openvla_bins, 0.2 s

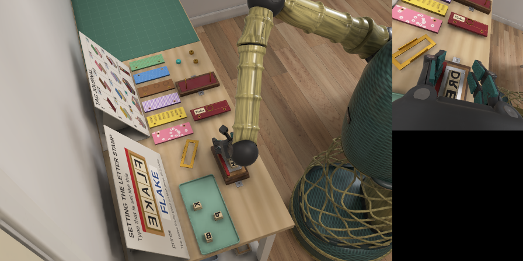R 107 43 1348, -17 -11 98, 95 -29 14, 60. Camera 1203, -6 -58 -81

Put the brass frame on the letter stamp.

127 125 124 127 127 127 137
